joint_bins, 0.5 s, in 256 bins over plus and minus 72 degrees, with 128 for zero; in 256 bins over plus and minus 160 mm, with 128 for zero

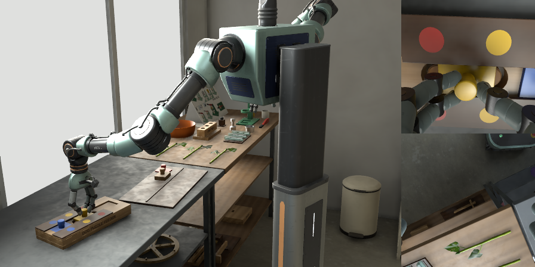R joints -28 119 129 -87 50 135, 366 -365 294, 0 0 -100, 0 100 0, 126, tips 0 -75 146, 12 74 147, -12 74 147. L joints 3 45 70 48 -78 -93, 410 561 67, 2 -2 -100, -20 98 -2, 13, tips 0 15 145, 12 -15 147, -12 -14 147. Torso joints 855. Base. Camera -988 1263 770, 71 -65 -27, -68 -74 -2

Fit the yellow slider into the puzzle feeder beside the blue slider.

128 128 128 128 128 128 255 128 128 128 128 128 128 128 128 128 131 131 119 132 131 120 0 128 140 133 128 119 132 128 119 132 128 128 128 128
